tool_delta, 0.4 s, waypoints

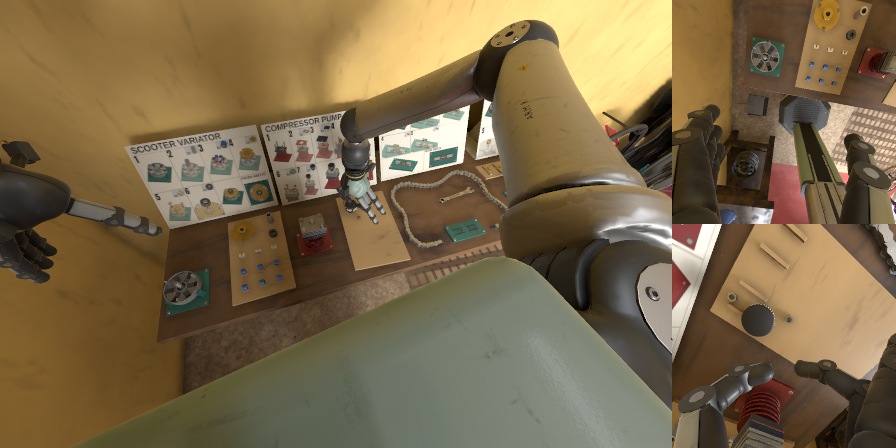R 63 623 486, 5 100 1, 79 -3 -61, 19, tips 0 -19 129, 23 102 129, 0 18 131, -23 102 129. L -370 313 164, 0 100 0, 92 0 39, 126, tips 0 76 145, 23 -74 147, 0 -74 147, -23 -74 147. Base. Head -23 57. Camera 734, 0 84 54, 100 0 0

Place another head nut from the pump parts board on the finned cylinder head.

R526514549499501419501t500500500i500501499m500499500r500500500 L500501500500500500500 B500500500
